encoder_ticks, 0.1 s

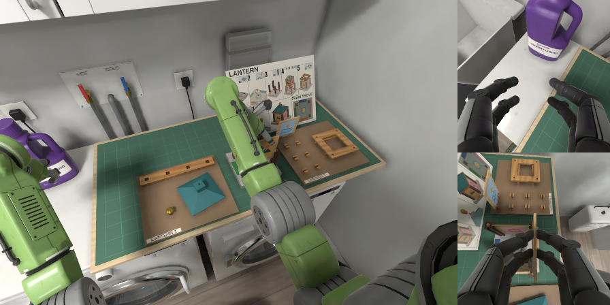R joints -14 13 75 24 82 149 -75, 582 -216 193, 5 -56 -82, -98 -20 8, 0, tips 19 -4 146, 18 9 146, -18 7 146, -18 -6 146. L joints 25 -18 81 64 131 115 -112, 530 458 200, 41 40 -82, 70 -71 0, 50, tips 18 33 146, 18 -33 146, -18 -33 147, -18 33 146. Torso joints 735. Base. Camera 111 -12 711, 65 -12 -75, -17 -98 0
1887,2194,2906,2319,2976,3743,1198,0,19,-4,146,18,9,146,-18,7,146,-18,-6,146,2330,1849,2975,2771,3534,3360,769,50,18,33,146,18,-33,146,-18,-33,147,-18,33,146,735,0,0,2048

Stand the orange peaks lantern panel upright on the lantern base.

1881,2170,2847,2377,3011,3698,1254,0,19,21,131,18,-29,120,-18,-29,121,-18,30,122,2330,1849,2975,2771,3534,3360,769,49,19,32,146,18,-33,146,-18,-33,147,-18,33,146,735,0,0,2048
